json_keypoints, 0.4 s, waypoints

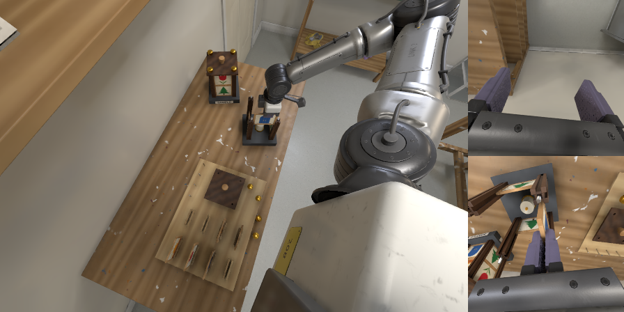R 263 -488 243, 0 -1 -100, -45 89 0, 4. L 279 518 287, 0 0 -100, 0 100 0, 94. Base. Head -62 68. Camera 186 -50 861, 17 -33 -93, -89 -46 0
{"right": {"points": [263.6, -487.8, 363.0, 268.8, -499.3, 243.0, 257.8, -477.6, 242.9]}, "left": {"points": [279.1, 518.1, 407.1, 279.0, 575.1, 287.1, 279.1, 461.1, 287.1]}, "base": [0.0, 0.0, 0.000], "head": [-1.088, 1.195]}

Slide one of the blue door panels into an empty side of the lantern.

{"right": {"points": [263.4, -488.1, 275.7, 267.9, -498.0, 155.8, 258.7, -479.8, 155.7]}, "left": {"points": [279.0, 518.4, 407.3, 279.0, 575.4, 287.3, 279.0, 461.4, 287.3]}, "base": [-0.1, -0.1, 0.000]}
